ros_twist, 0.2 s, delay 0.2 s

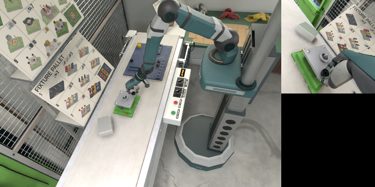R 552 179 98, 0 0 -100, 95 31 0, 12, tips 17 28 125, 16 65 125, 7 45 63. Base. Camera 159 843 1077, 28 -54 -79, -94 -31 -12

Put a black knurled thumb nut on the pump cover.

twist: {linear: {x: 0.000, y: 0.000, z: 0.000}, angular: {x: 0.00, y: 0.00, z: 0.00}}
gripper: {position: 0.024}
thumb: {thumb_x: -0.002, thumb_y: -0.012, thumb_z: 0.000}
index: {index_x: 0.000, index_y: 0.012, index_z: 0.000}
middle: {middle_x: 0.000, middle_y: -0.003, middle_z: 0.034}
cmd_vel: {linear: {x: 0.000, y: 0.000}, angular: {z: 0.00}}
